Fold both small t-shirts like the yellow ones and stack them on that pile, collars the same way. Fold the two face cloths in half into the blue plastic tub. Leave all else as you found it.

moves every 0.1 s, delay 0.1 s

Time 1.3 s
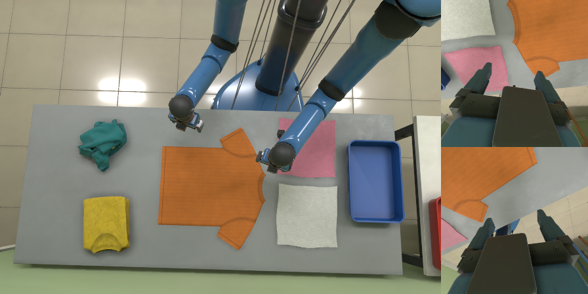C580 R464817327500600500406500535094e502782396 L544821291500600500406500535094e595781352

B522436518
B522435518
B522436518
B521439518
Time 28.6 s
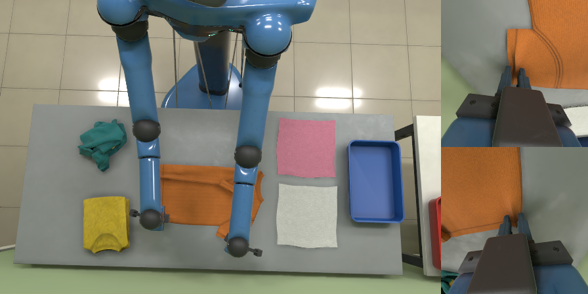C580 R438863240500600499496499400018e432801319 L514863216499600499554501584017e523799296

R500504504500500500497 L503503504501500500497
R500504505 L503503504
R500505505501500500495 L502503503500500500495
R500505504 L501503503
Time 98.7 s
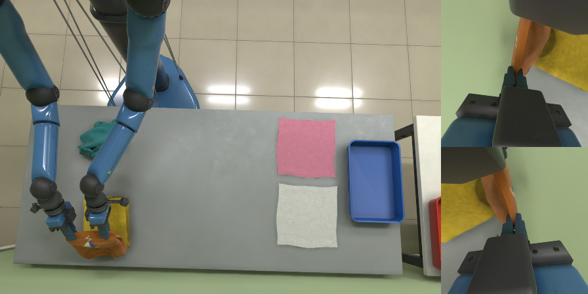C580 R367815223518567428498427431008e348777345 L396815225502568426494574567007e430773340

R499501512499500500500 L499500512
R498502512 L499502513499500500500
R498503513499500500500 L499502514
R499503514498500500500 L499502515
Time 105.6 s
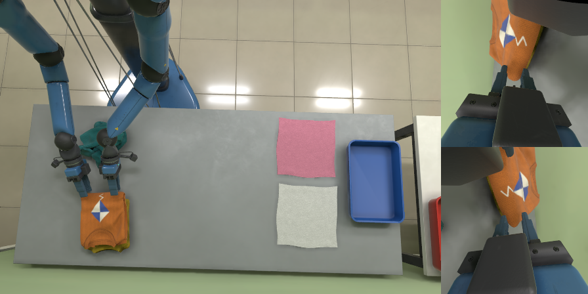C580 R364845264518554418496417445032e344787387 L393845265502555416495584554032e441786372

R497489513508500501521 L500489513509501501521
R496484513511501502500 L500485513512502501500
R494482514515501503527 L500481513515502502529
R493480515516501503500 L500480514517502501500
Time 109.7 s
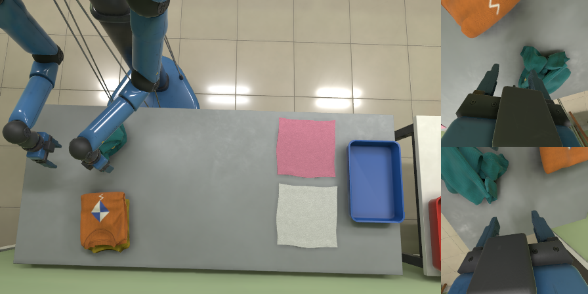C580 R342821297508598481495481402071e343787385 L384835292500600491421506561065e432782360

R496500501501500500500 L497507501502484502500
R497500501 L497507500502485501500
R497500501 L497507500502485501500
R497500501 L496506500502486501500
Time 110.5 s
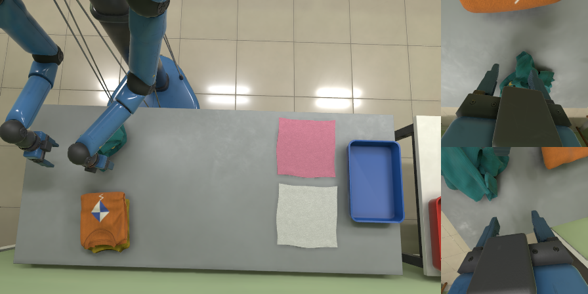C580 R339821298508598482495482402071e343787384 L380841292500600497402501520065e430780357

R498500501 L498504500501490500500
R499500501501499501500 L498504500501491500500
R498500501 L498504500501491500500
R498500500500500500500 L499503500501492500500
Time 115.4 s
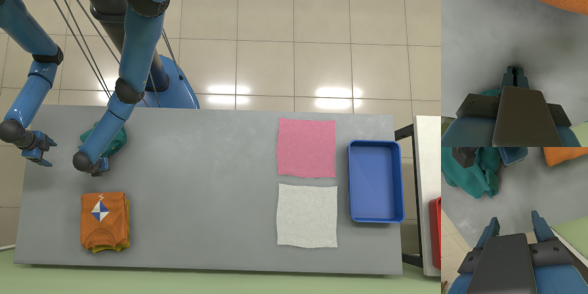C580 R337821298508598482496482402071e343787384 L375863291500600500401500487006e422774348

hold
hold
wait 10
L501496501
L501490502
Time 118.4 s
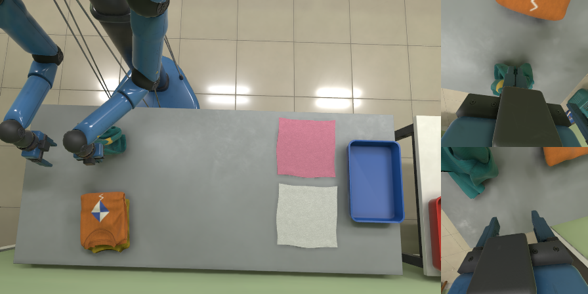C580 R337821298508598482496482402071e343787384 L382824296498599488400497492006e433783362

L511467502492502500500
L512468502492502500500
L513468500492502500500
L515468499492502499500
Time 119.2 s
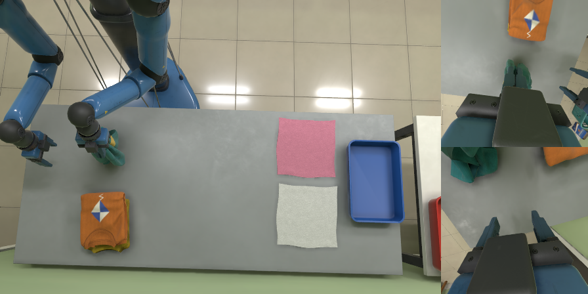C580 R337821298508598482496482402071e343787384 L396793295496592460400496500006e439785369

L523468493490502498500
L524468492490501498500
L524469492490501498500
L525470492490501498500
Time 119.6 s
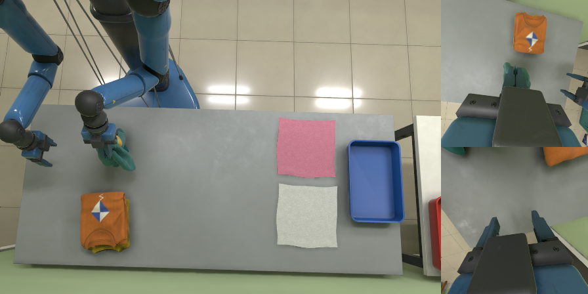C580 R337821298508598482496482402071e343787384 L405780292497585448400498503006e440785369

L524471492490501499500
L524471491491500499500
L524472491491500499500
L523474491492500500500
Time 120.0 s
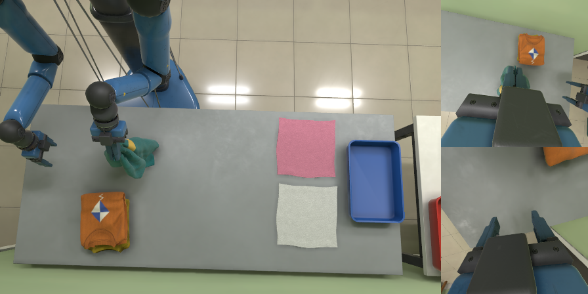C580 R337821298508598482496482402071e343787384 L416767288498577436400500504006e442785368

L521477490493500500500
L513486493
L504495497
hold
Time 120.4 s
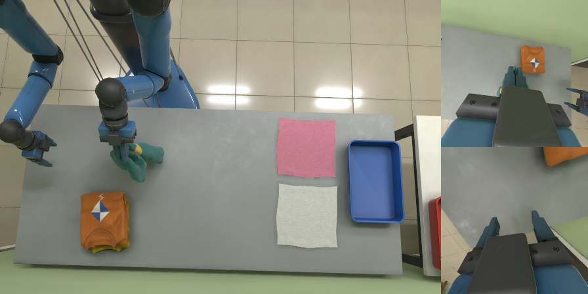C580 R337821298508598482496482402071e343787384 L424759285497572430400500504006e443785365

hold
hold
hold
hold
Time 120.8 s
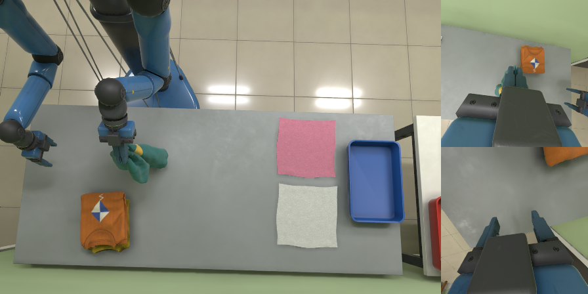C580 R337821298508598482496482402071e343787384 L423759285497572430400500504006e442785364

hold
hold
hold
hold
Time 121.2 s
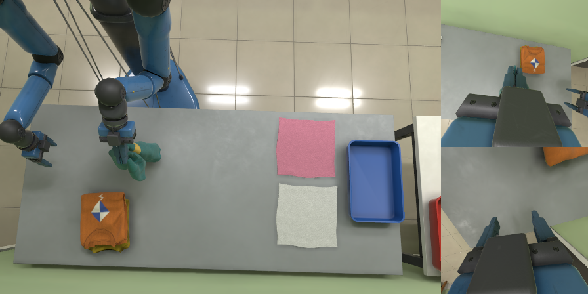C580 R337821298508598482496482402071e343787384 L423759285498572430400500504006e442785365

hold
hold
hold
hold
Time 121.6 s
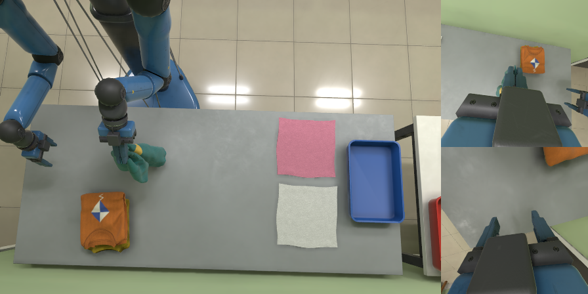C580 R337821298508598482496482402071e343787384 L423759285498572430400500504006e442785365

hold
hold
hold
hold
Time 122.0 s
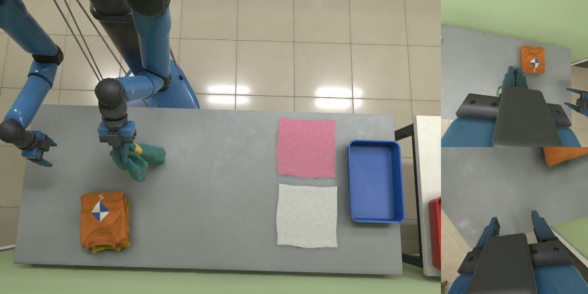C580 R337821298508598482496482402071e343787384 L423759285498572430400500504006e442785365

hold
hold
hold
hold
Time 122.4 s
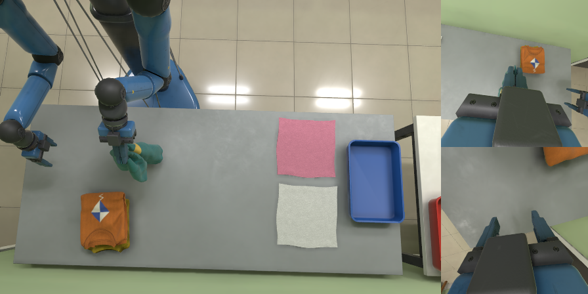C580 R337821298508598482496482402071e343787384 L423759285498572430400500504006e442785365

hold
hold
hold
hold
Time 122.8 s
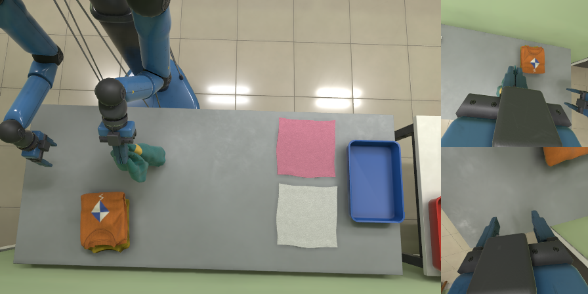C580 R337821298508598482496482402071e343787384 L423759285498572430400500504006e442785365

hold
hold
hold
hold
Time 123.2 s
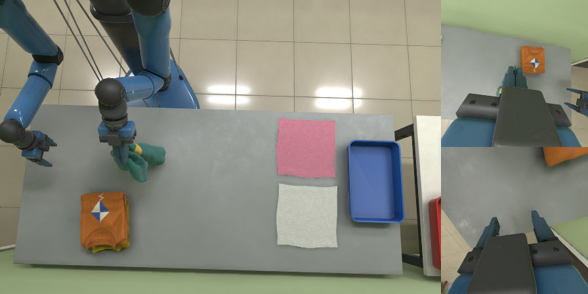C580 R337821298508598482496482402071e343787384 L423759285498572430400500504006e442785365

hold
hold
hold
hold
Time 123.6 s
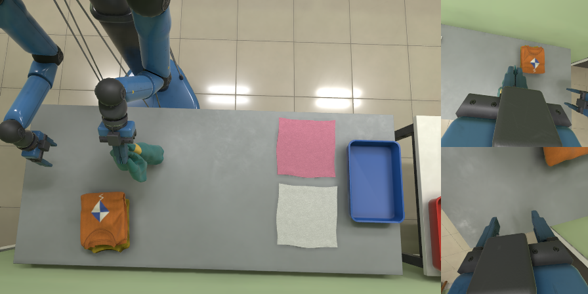C580 R337821298508598482496482402071e343787384 L423759285498572430400500504006e442785365

hold
hold
hold
hold
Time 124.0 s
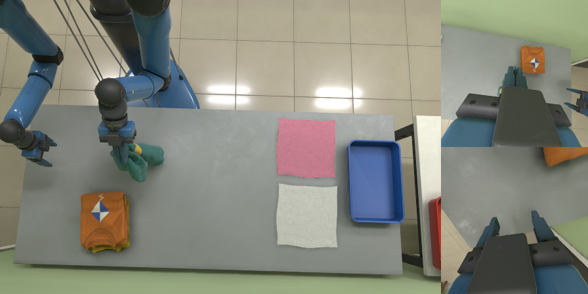C580 R337821298508598482496482402071e343787384 L423759285498572430400500504006e442785365

hold
hold
hold
hold
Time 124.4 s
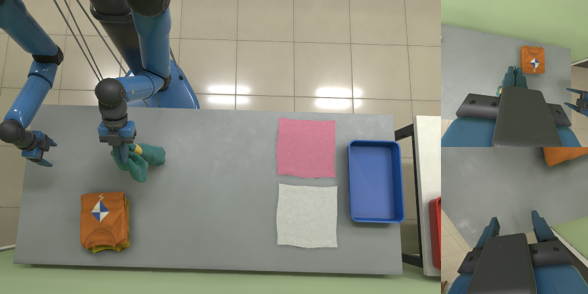C580 R337821298508598482496482402071e343787384 L423759285498572430400500504006e442785365

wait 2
R501496499500500497500
R503492498500499493500
R505489498500499491500
R507487497501499489500
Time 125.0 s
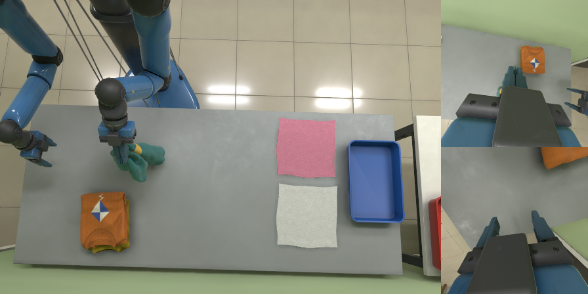C580 R338820298513598482495483402071e343787383 L423759285497572430400500504006e442785365

R508484496501499487500
R510483495500499486500
R513482494500499485500
R516482494501499484500
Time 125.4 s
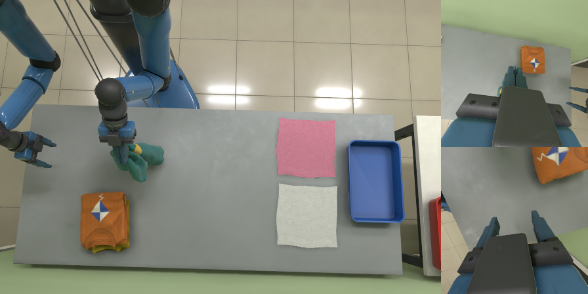C580 R342813296531593483494484401071e341787378 L423759285497572430400500504006e442785365

R517480493500498483500
R518480493500498482500
R520480492501499482500
R522480492501499482500
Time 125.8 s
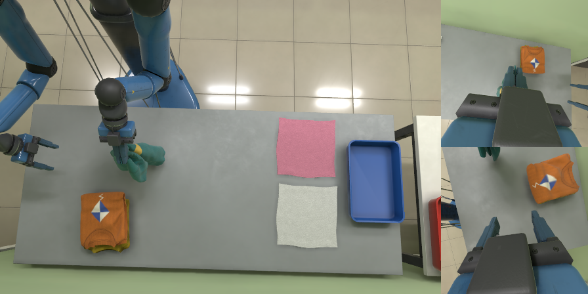C580 R349804293555582484492487401071e339786373 L423759285497572430400500504006e442785365

R524480491500498482500
R525482491500498483500
R526482492500498484500
R525484492500499485500
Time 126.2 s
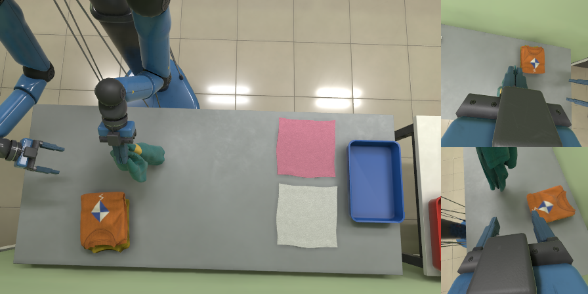C580 R360796289575565487491490401071e338785369 L423759285498572430400500504006e442785365

R524486493501499487500
R522488493501499488500
R518490494500499490500
R514492495500499492500
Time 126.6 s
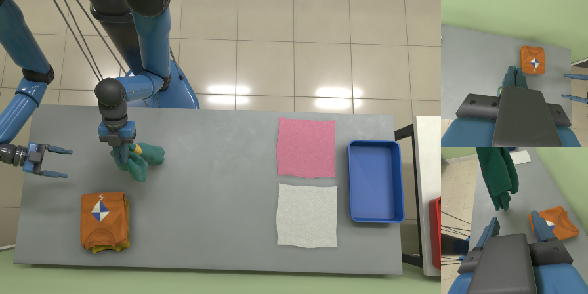C580 R370790286587548489491493401071e338784366 L423759285498572430400500504006e442785365

R508495497
R503498500
hold
hold
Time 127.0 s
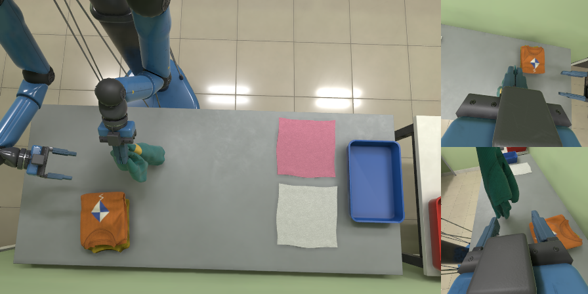C580 R374787284590542490492493401071e338784365 L423759285498572430400500504006e442785365

L500499500500501498500
R501499500500500499497 L500499500500503497500
R502499500 L500500500500505496500
R502499501 L500500499500506496500
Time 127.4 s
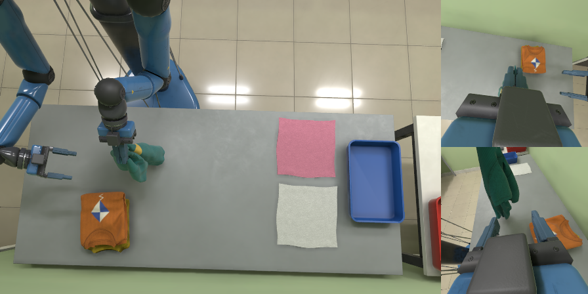C580 R375787284590542490492493401071e338784365 L423759285498572430400503506006e442785364

R502498501500500499500 L500499499500506495500
R502498501499500499497 L500499499500507494500
R503498501 L500499499500508494500
R503498501500500499500 L500499499500508494500
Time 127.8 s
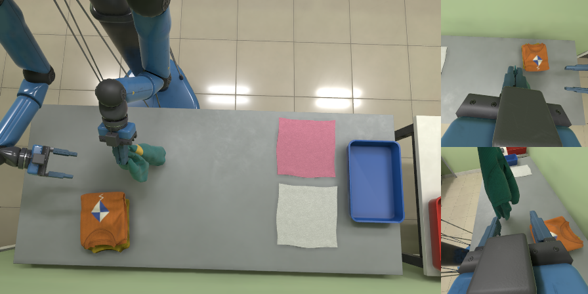C580 R376787284591541490492493401065e339784366 L423759284497572431402511516006e442784364

R503497501 L500499499500509493500
R503497501500500499497 L500499499500510492500
R503497501500500498500 L500499499501510492500
R503497501 L500499499501510492500
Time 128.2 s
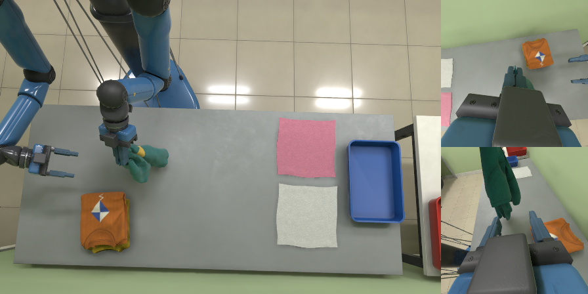C580 R377786285591539490492493401062e339785366 L423759284495572431407521529006e442784363

R503497501500500499500 L500499498500511492500
R504497501500500499496 L500499498499511492500
R504497501500500499500 L500499499499511491500
R504497501499500498500 L500499499500512491500
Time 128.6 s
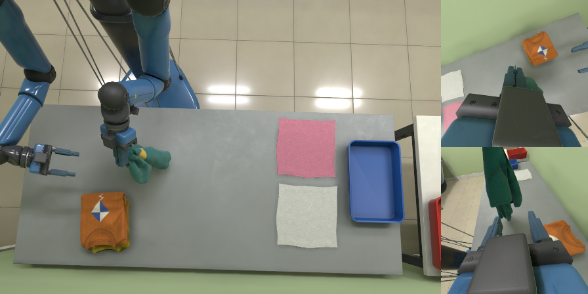C580 R378785285592537490491494401058e339785367 L423758283493573432416532544006e442784361

R504497501 L500499498500512491500
R504497501500500499495 L500499498500511491500
R503497501500500499500 L500499499500511492500
R503497501500500498500 L500499499499511492500
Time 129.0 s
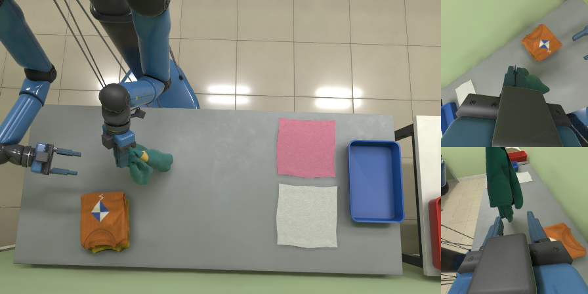C580 R380783285593536489491493401053e340785367 L423758282491574434431543558006e442783359

R504497501 L500499498499511492500
R504497501500500499497 L500499499499511492500
R503497501500500499500 L500499499499511492500
R503498501500500499500 L500499499499510493500
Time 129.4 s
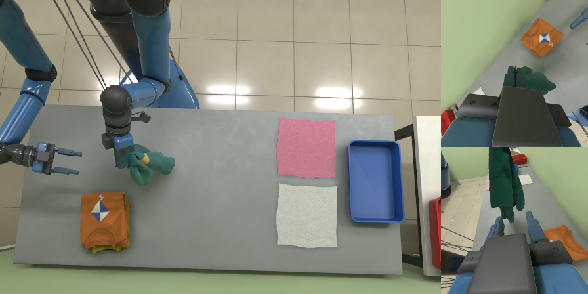C580 R382782286594534489491493401050e340785368 L423758281489575434447551568006e443783358

R503498501500500499500 L500499498499509494500
R503498501500500499497 L499499498499509494490
R502498501500500499500 L500499499499508494500
R502497501500500499500 L500500499499507494500
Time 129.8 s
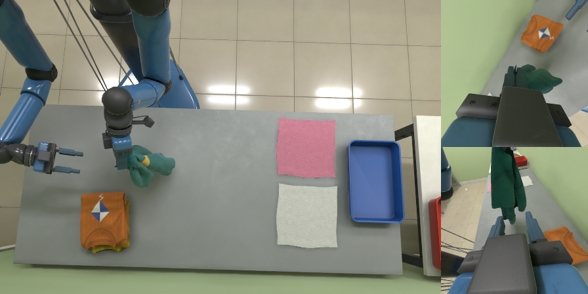C580 R383781286594532489491493401047e340785368 L423758281486575435463557574006e443783357

R502497501500500499500 L500500499499507495500
R502498501 L500499500499506496500
R502499501500500499500 L500499500500505496500
R502499500500500499497 L500500499500504497500
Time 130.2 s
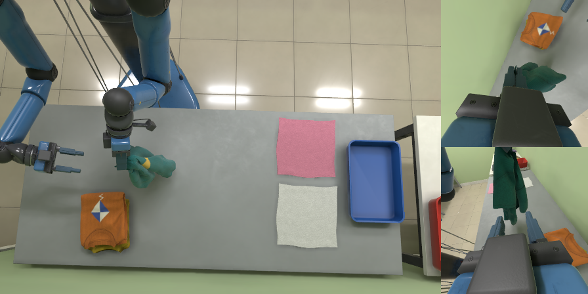C580 R384780286594531489491493401047e340785368 L423758280485575435476561576005e443783357

L500500499500503498500
R500499500499500500497
hold
hold
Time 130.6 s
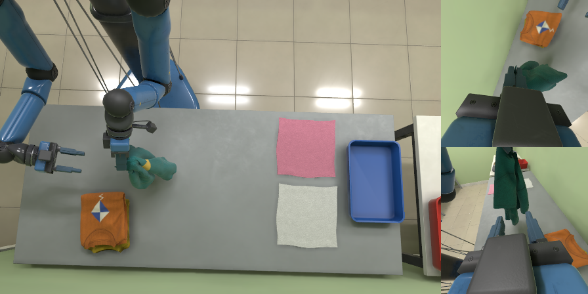C580 R384780286595530489491493401046e341785368 L423758280485576436481561577005e443782356

hold
hold
hold
R500500500
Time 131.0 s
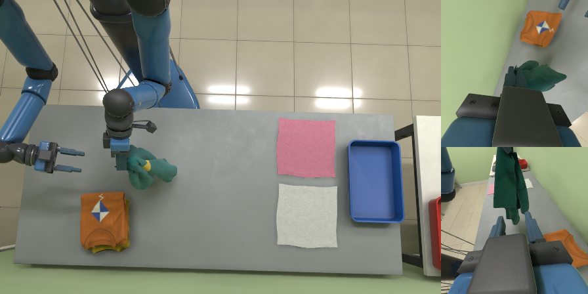C580 R384780286595530489491493401044e341785369 L423758280485576436481561577005e443782356

hold
hold
hold
hold
hold
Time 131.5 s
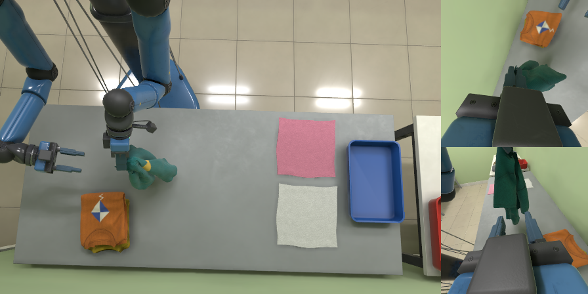C580 R384780286595530489491493401044e341785368 L423758280485576436481561577005e443782356

hold
hold
hold
R505499500501500499503
R510498500
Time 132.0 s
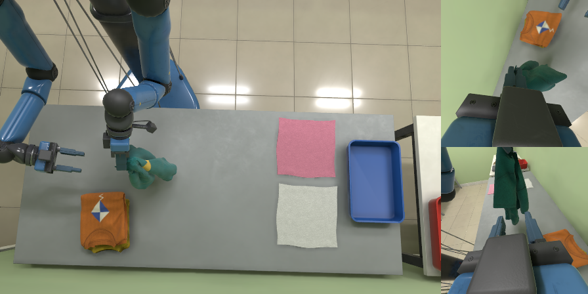C580 R385780286595530489491493401044e341785368 L423758280485576436481561577005e443782356

R515497500501499499500
R518496499501498498506
R520495499502499497500
R522495499502499497500
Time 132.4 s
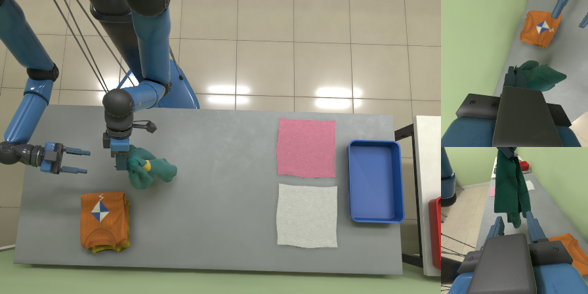C580 R391779286596528491492495400050e342785368 L423758280485576436481561577005e443782356

R523495499502499497500
R522495499502498497503
R521495500501498497500
R519495499501499497500
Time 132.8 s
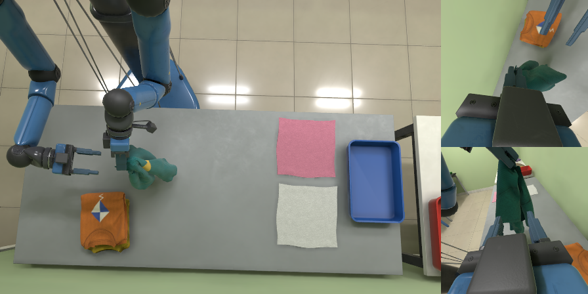C580 R401777285597524494494499400053e344785366 L423758280485576436481561577005e443782356

R515496499
R511497500501500499500
R506498501
R502499500
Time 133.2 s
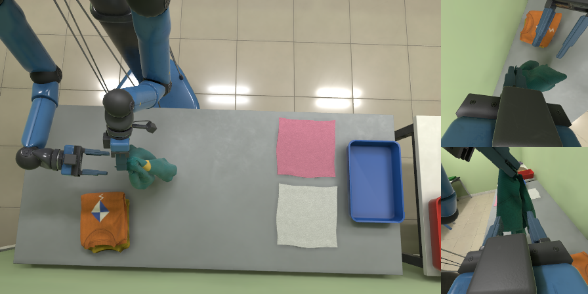C580 R408775285598521496495500400053e345784365 L423758280485576436481561577005e443782356

hold
hold
R504500500
R509500500
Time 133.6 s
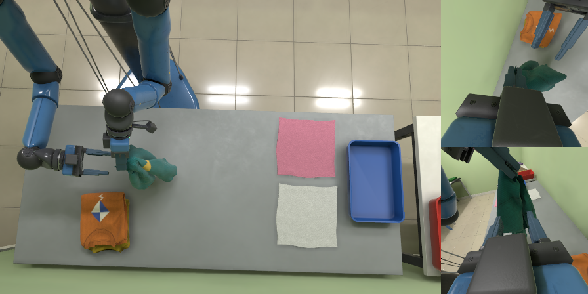C580 R408775285598521496495500400053e345784364 L423758280485576436481561577005e443782356

R513499500
R516499501500499499500
R517499500
R518498500
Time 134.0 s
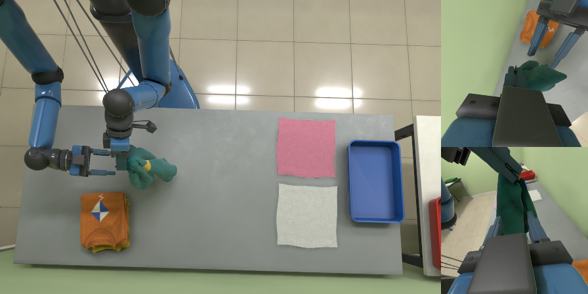C580 R415775285598520496496500400053e347784364 L423758280485576436481561577005e443782356

R518498500
R516499500
R513499500
R510499500
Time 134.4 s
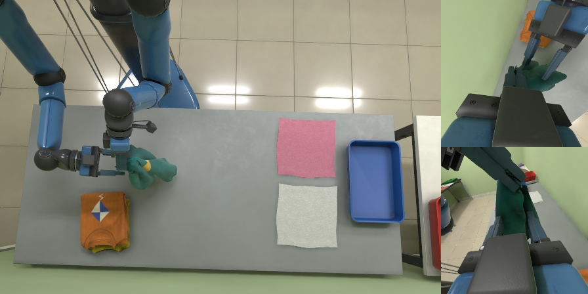C580 R422774285598520496496500400053e349784363 L423758280485576436481561577005e443782356

R506499500
hold
hold
R499500501
hold
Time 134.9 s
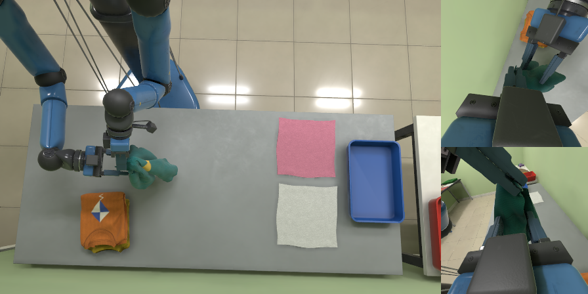C580 R424774285598520496496500400053e350783362 L423758280485576436481561577005e443782356

hold
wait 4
R502500500
R504499500
R506499500
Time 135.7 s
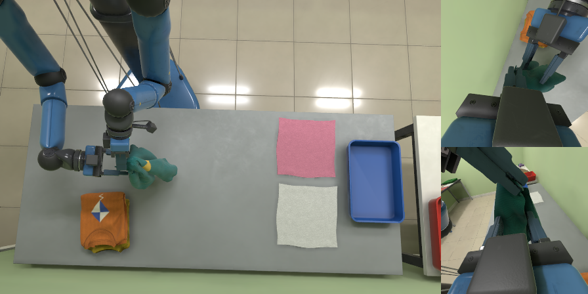C580 R425774285598520496496500400053e350783362 L423758280485576436481561577005e443782356

R506499500499500501500
R506500500
R505499500
hold
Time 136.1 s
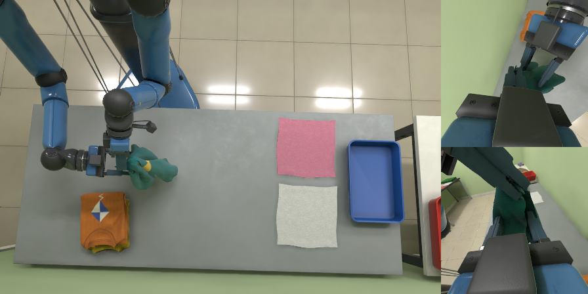C580 R427774285598521496496500400053e350783362 L423758280485576436481561577005e443782356

hold
hold
hold
hold
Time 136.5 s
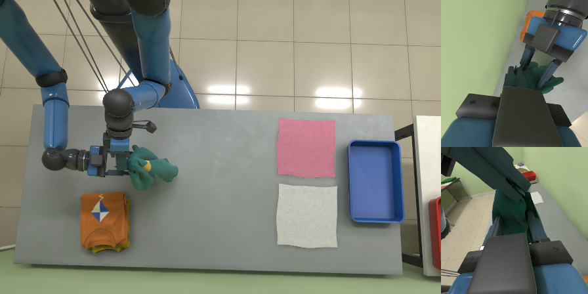C580 R428774285598521496496499400053e351783361 L423758280485576436481561577005e443782356

hold
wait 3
R500500501500500500490
hold
hold
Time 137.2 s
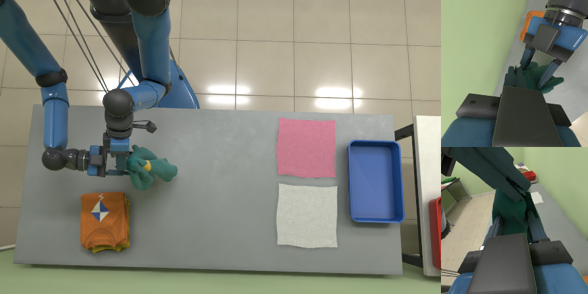C580 R428774285598521496496500400053e351783362 L423758280485576436481561577005e443782356

hold
hold
hold
R500500500500500500490
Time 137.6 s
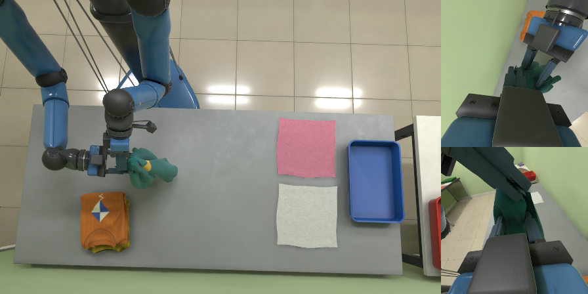C580 R428774285598521496496500400043e351783362 L423758280485576436481561577005e443782356

hold
hold
R500499500500500500497
hold
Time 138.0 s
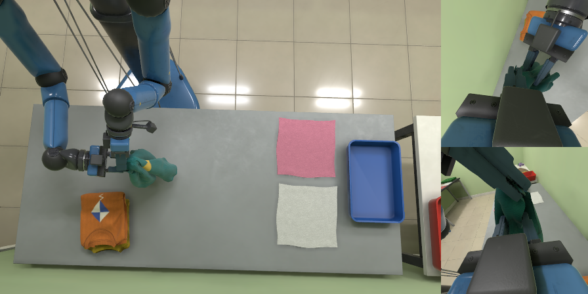C580 R428774285598521496496500400030e351783362 L423758280485576436481561577005e443782356

hold
R500500500500500500490
R500500500500500500490
hold
